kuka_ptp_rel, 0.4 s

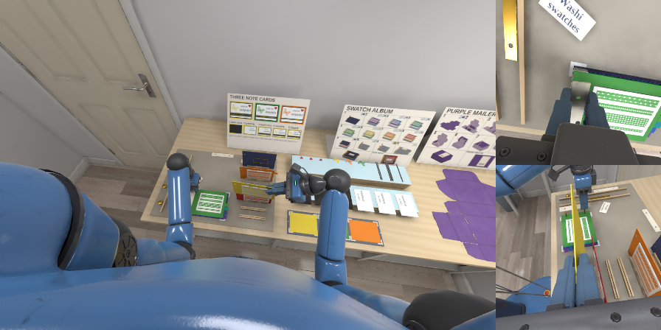R joints -4 -2 123 58 -105 114, 392 -9 253, -2 82 -57, 100 6 5, 5. L joints 20 0 106 0 -105 -16, 411 338 75, 0 0 -100, 7 -100 0, 21. Torso joints 748. Base. Head 11 57. Camera 99 14 860, 53 11 -84, 20 -98 0

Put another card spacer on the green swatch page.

R: GRIP(0.2)
L: PTP_REL {A1 0.12, A2 -0.32, A3 -0.09, A4 0.04, A5 0.44, A6 0.35}
L: GRIP(0.3)
